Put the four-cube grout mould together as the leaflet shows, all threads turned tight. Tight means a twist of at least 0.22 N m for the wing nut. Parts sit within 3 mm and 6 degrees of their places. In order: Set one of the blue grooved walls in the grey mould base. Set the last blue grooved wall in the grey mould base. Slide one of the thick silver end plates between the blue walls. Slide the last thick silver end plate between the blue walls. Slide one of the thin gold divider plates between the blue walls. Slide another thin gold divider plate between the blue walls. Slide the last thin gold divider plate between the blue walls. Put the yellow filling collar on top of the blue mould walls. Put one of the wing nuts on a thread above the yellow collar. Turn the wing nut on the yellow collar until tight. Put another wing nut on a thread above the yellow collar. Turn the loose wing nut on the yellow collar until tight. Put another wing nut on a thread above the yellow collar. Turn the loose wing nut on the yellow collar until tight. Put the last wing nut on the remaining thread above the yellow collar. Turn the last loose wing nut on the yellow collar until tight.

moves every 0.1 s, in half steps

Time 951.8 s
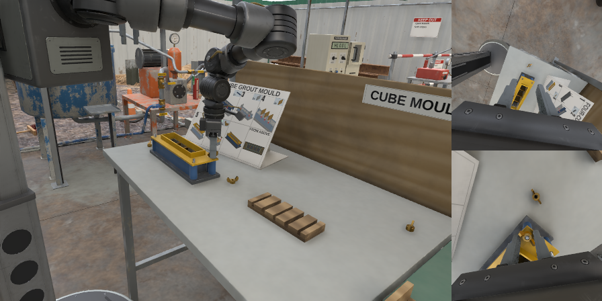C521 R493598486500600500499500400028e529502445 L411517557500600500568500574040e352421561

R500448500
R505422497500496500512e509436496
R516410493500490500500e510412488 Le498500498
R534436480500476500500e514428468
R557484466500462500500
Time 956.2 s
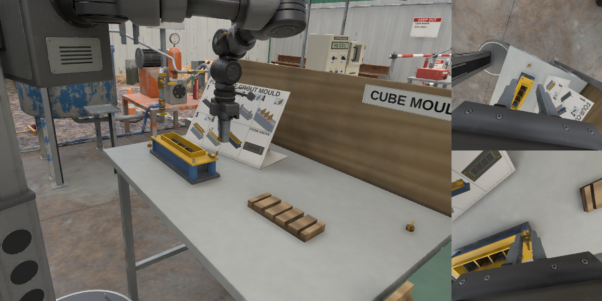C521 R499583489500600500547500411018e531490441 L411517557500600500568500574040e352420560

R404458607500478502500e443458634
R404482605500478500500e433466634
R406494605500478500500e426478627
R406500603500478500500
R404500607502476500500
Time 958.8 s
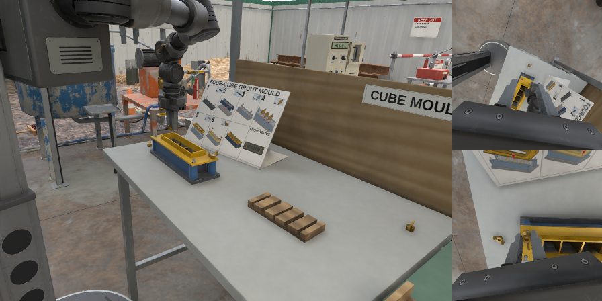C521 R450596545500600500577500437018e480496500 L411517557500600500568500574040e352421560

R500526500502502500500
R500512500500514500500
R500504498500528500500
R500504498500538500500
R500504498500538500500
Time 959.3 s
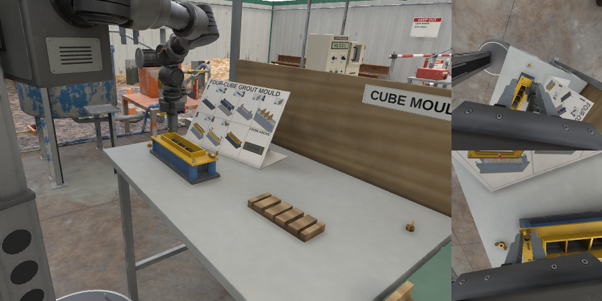C521 R451598545500600500565500424018e480499500 L411517557500600500568500574040e352421560

R500504498500526500500
hold
R500504500500504500500
hold
hold
R498502500500500500520
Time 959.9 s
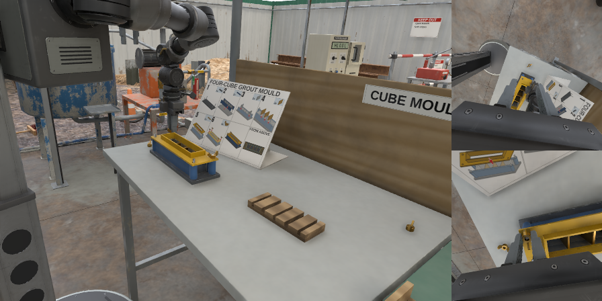C521 R451598545500600500559500419018e480500500 L411517557500600500568500574040e352421560

R498500500
R498500502
R494500501
R476498496
R459498493
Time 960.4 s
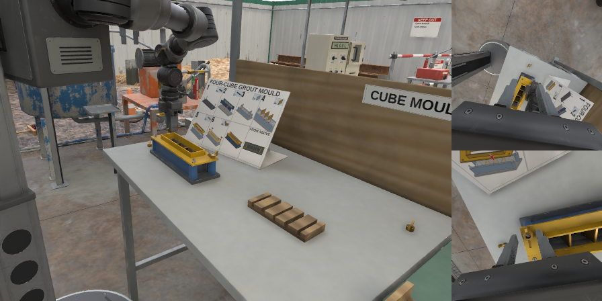C521 R448598545500600500559500419038e480501500 L411517557500600500568500574040e352421560

R451498501
R456500519
R475500536
R493500548
R520500548
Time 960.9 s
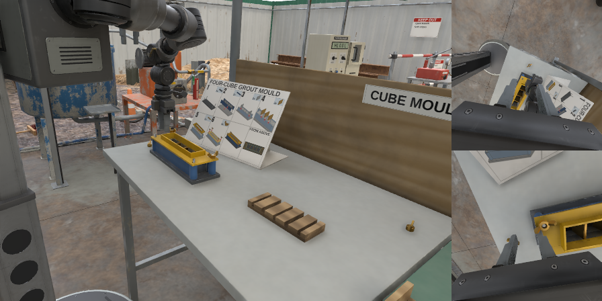C521 R442598551500600500559500419038e471502504 L411517557500600500568500574040e352421560

R539500542
R551500523
R554500504
R544500480
R529500463
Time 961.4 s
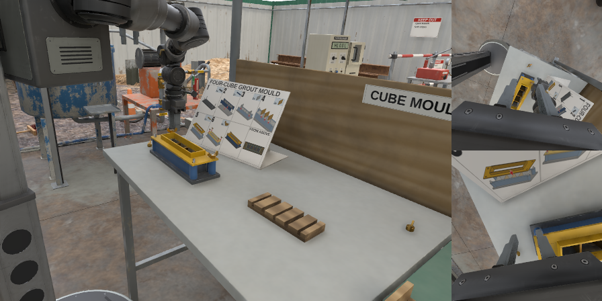C521 R452598553500600500559500419037e473501503 L411517557500600500568500574040e352421560

R505500452
R483500450
R460500460e511496494
R448500474
R444500496
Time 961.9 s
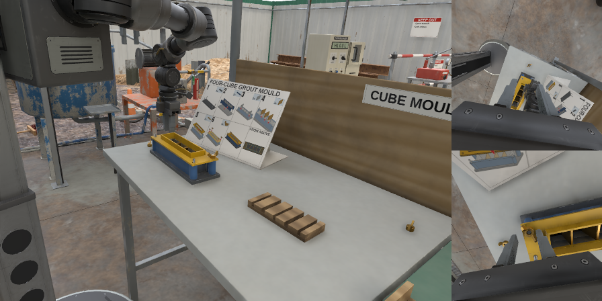C521 R446598544500600500559500419038e479501501 L411517557500600500568500574040e352420560

R452500516
R475500536
R495500548
R519500550
R537500543
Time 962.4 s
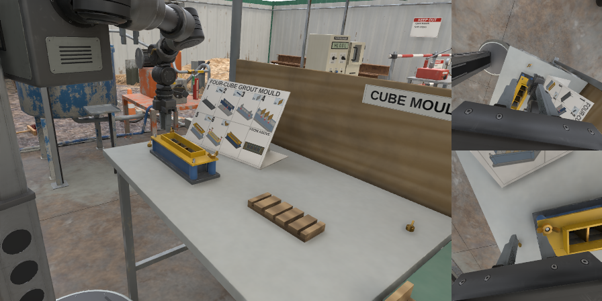C521 R443598553500600500559500419038e469501504 L411517557500600500568500574040e352420560

R551500523
R554500504
R544500480
R529500465
R505500452
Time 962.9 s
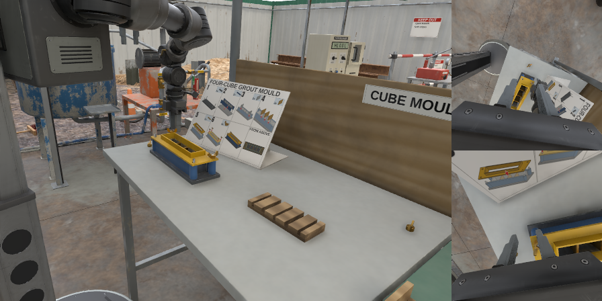C521 R452598552500600500559500419037e475501502 L411517557500600500568500574040e352420560

R483500450
R461500458
R448500472
R446500496
R454498518
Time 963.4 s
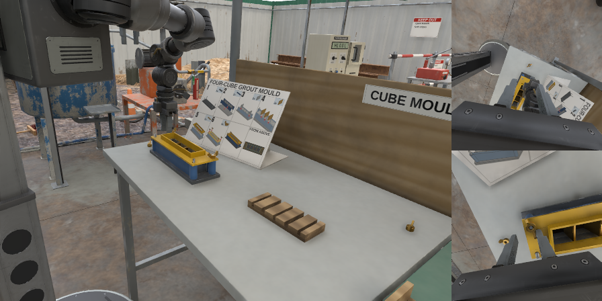C521 R444598545500600500559500419038e477502501 L411517557500600500568500574040e352420560

R473498538
R493500548
R520500548
R539500542
R553500524
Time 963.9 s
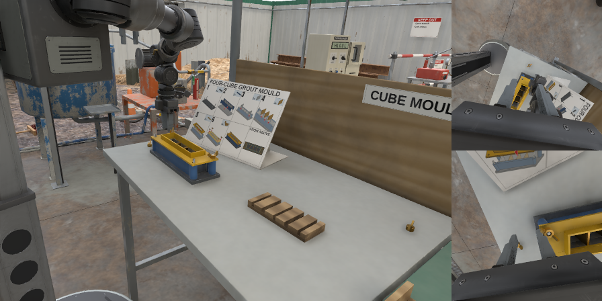C521 R445598554500600500559500419038e468502504 L411517557500600500568500574040e352420560

R556500506
R544500481
R529500463
R503500452e548492484
R483500450
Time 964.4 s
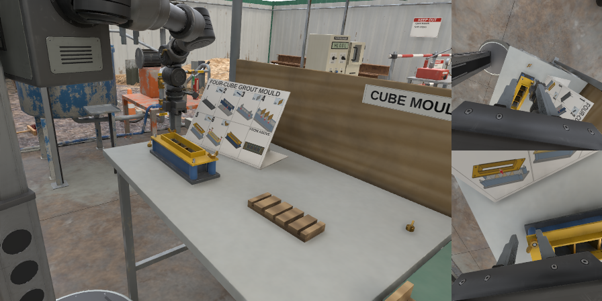C521 R452598549500600500559500419037e477501501 L411517557500600500568500574040e352420560

R461500458
R448500472
R444500494
R452500516
R473498536
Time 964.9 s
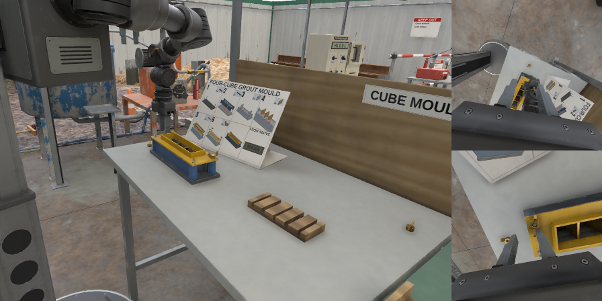C521 R442598546500600500559500419038e475502502 L411517557500600500568500574040e352420560

R493500548
R519500550
R539500542
R553500524
R556500506
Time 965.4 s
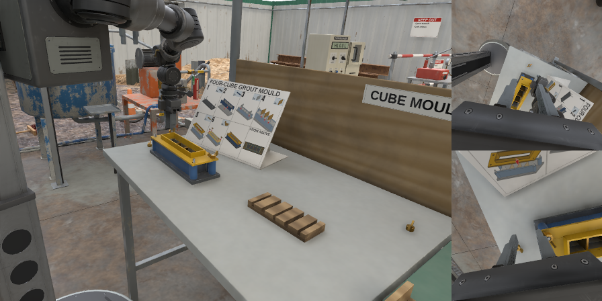C521 R448598555500600500559500419038e468502504 L411517557500600500568500574040e352420560

R544500481
R529500463
R503500452
R485500450
R482500464
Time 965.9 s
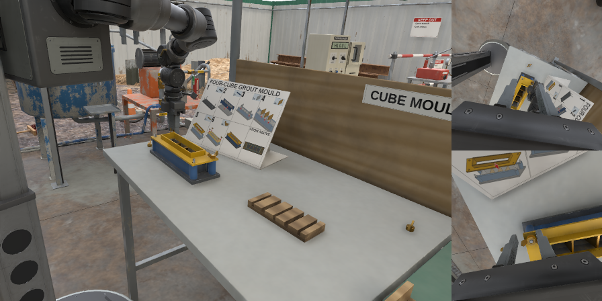C521 R451598547500600501559500419037e479501500 L411517557500600500568500574040e352420560

R492500478
hold
hold
hold
R500500498500500500462
hold
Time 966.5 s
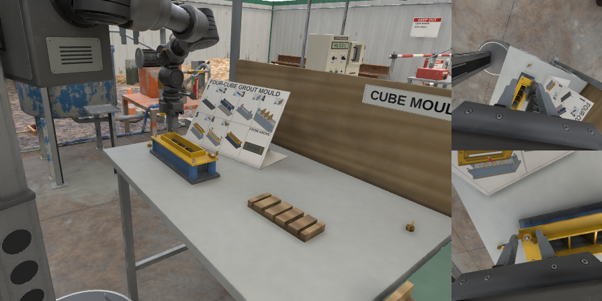C521 R450599545500600500559500419037e480501500 L411517557500600500568500574040e352420560

hold
hold
hold
hold
R500498500500502500500
R500498500500514500500
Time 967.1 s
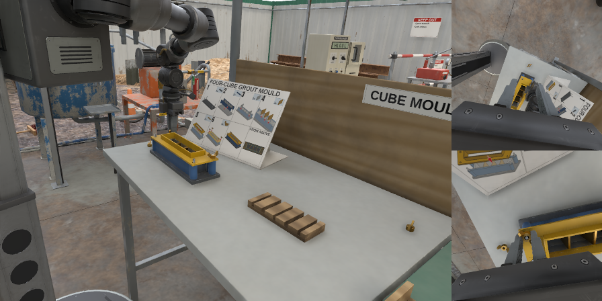C521 R450598545500600500558500419018e480501500 L411517557500600500568500574040e352420560

R500500500500528500500
R500500500500538500500
R500500500500540500500
R500500500500540500500
R500498500500538500500
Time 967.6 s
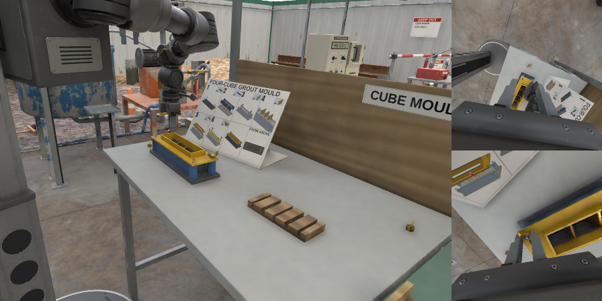C521 R450599545500600500532500405018e481504499 L411517557500600500568500574040e352420560

R500498500500538500500e500502500
R500498500500540500500
R500498500500540500500
R500498500500540500500
R500498500500528500500
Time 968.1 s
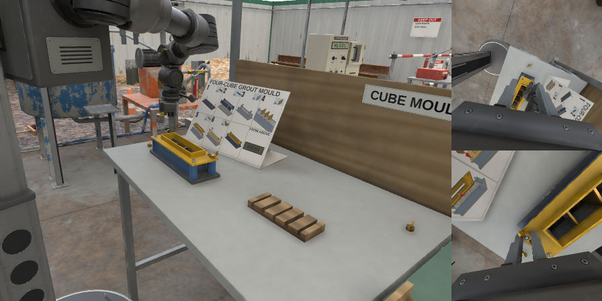C521 R450599545500600500503500400018e481505499 L411517557500600500568500574040e352420560

hold
hold
hold
R500498500500502500510
hold
R500498500
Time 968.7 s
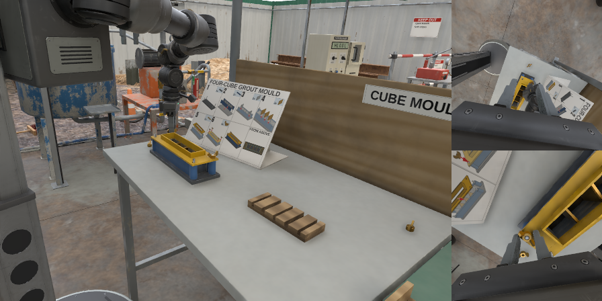C521 R450598545500600500500500400028e481505499 L411517557500600500568500574040e352420560

hold
R500498500 L500500500500496500500
R500496500 L502500498500492500500
R502478498 L504500499500478500500
R503448496e514454501 L509502497500460500500
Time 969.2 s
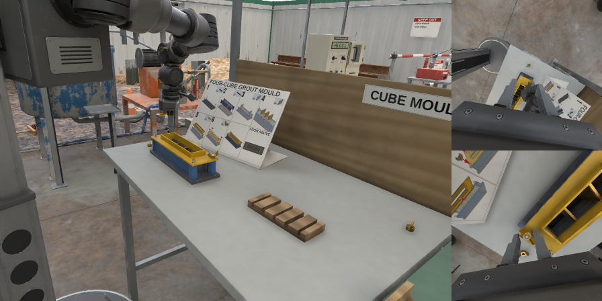C521 R450596545500600500499500400028e481505499 L411517557500600500561500579040e353421561

R518420489500498500512e529416499 L513516496500440500500
R539410473500492500500e550396485 L517540495500426500500
R570426450500486500500e576400463 L517568495500418500500
R594452432500480500500e591424443 L519588495500416500500
R614480419498478502500e601458427 L519604495500414500500
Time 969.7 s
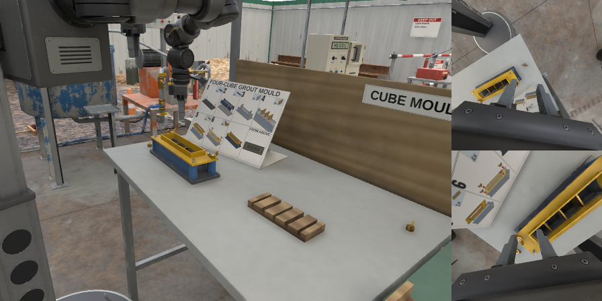C521 R464580535501600501509500400040e494485493 L415530556500600500504500600040e360428566

R619492416498476502500e605472415 L521604496500414500500
R621500412498474502500e603488405 L519608497500412500500
R619500414500474500500e591494403 L517606497500414500500
R619500414500476500500 L515606497502414500500
R619498414500476500500 L515604495502414500500
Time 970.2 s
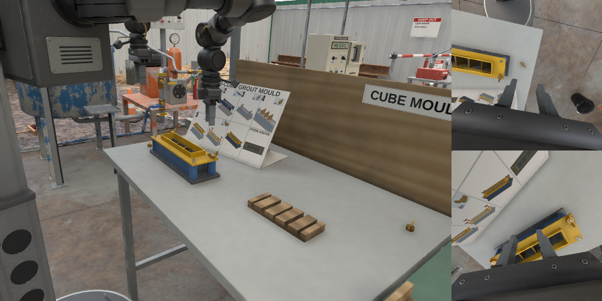C521 R492579514500600500529500404040e517481471 L419555555500600500438500579040e372446573

R620500412500474500500 L517606495502412500500
R617500415500474500500 L519604495500414500500
R621500414500474498500e547486395 L517606497500416500500
R621500414498476500500e539486397 L515604497500420498500e524610514
R621500412498474500500e532488402 L513604498500428498500e519612509
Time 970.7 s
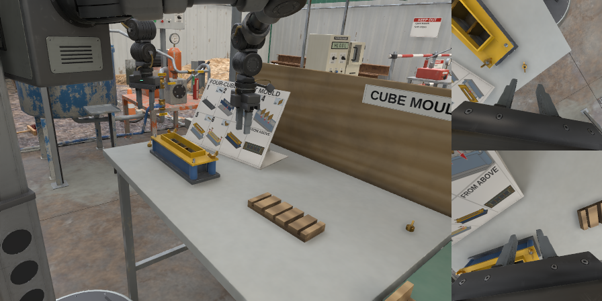C521 R520579494499600500548500412040e530478445 L423580554500600500403500522040e381470577

R621500412500474500500 L511606498500440498500
R619498414500474498500e521506404 L508600499502458500500e513602498
R619500414500476498500e516514411 L504590499502476500500e507596497
R619500414500476500500e512514423 L502570498500488500500e498578500
R619500414500474500500e508512432 L500542500e498544500
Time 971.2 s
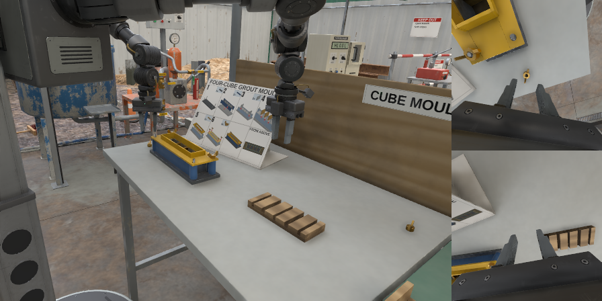C521 R548579473499600500565501424040e534480423 L425601554499600500400499496040e383493578

R617500415500474500500e504520444 L500520500
R617498415500474498500
R612502421498476498500
R600506431498478498500e504520491
R574512448498484500500
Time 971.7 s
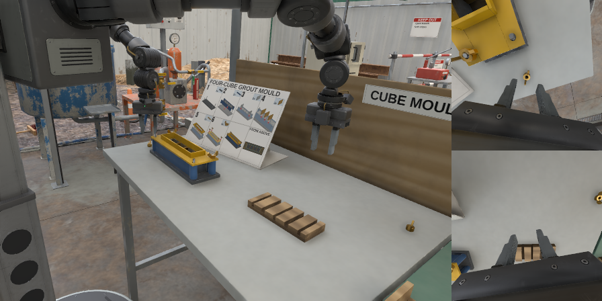C521 R573580454500600500578500437040e535483414 L425603554500600500400500496040e383495578

R545514465500490500500
R521510485
R505504495500498498500
R500500500 L498498500
hold
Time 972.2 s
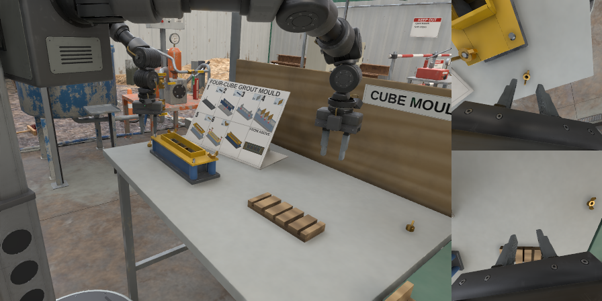C521 R577582451500600500580500440040e535486414 L425603554500600500400500496040e383495577

hold
L500502500500502500500
L500508502
L500530500500504500500
L500554500
L498564500e502558490
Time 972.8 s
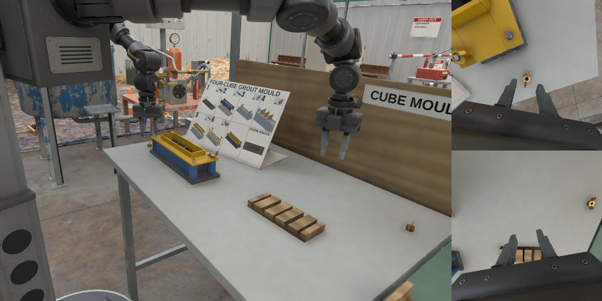C521 R577582451500600500580500440040e535486414 L425608554500600500400500498040e384499577

L498558502e493560493
R500500500 L500542500e489546496
L498524500
L500508500
hold
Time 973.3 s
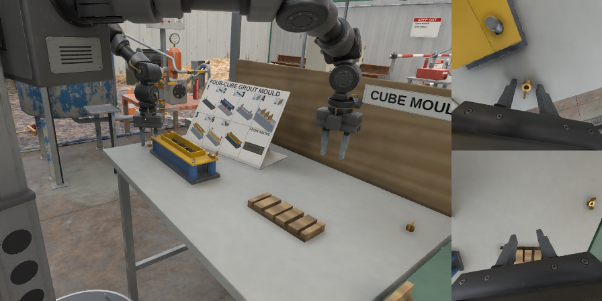C521 R577582451500600500580500440040e535486414 L425617554500600500400500498040e383508575

hold
L500500500500502500460
hold
hold
hold
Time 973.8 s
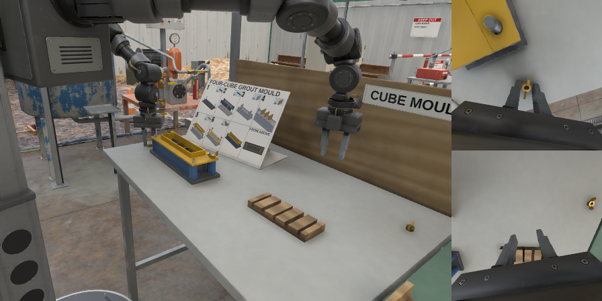C521 R577582451500600500580500440040e535486414 L425617554500600500400500499019e383508575

hold
hold
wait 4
L500484500
L500462500
L500420498500502500500
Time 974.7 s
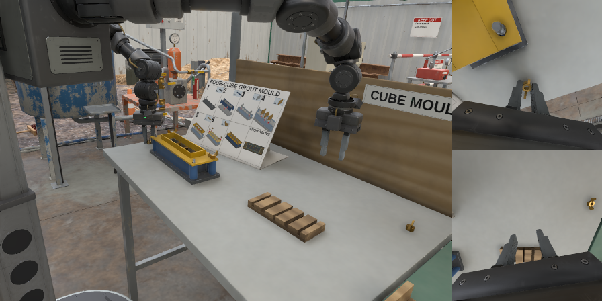C521 R577582451500600500580500440040e535486414 L425612554500600500400500499018e382506576

L503388492500506500500
L512366476500522500500e509400508
L522370459500540500500e525394494
L531396443500558500500
L538424434500568502500
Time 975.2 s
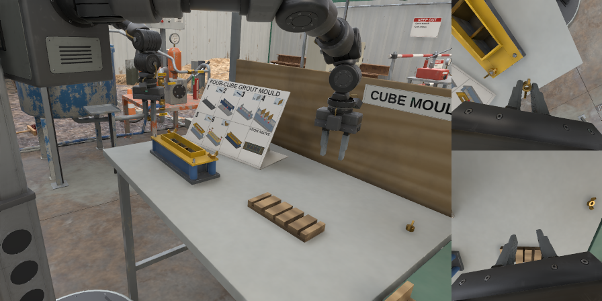C521 R577582451500600500580500440040e535486415 L429585546501600500404500527018e385485577

L536460433500568502500
L535484441500560500500
L524506458500544500500
L516516470500530500500
L507522485498516500500
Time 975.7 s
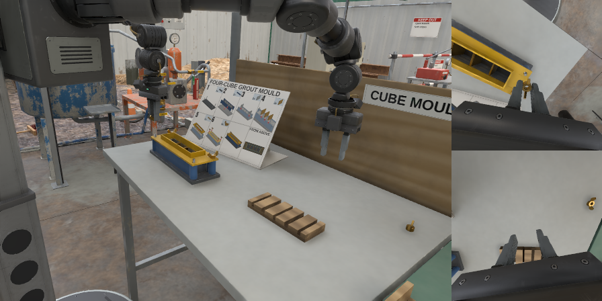C521 R577582451500600500580500440040e535486414 L435584535499600500421499562018e396482569

L503520492
L502512500500502498500
L500508500
hold
hold
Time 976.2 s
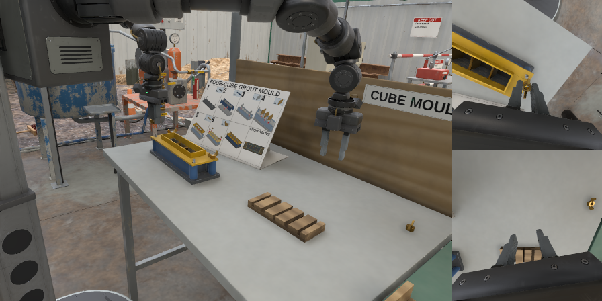C521 R577582451500600500580500440040e535486414 L436586534500600500423500563018e397484568

hold
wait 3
L500522500
L500546500
L498558500
L500550500
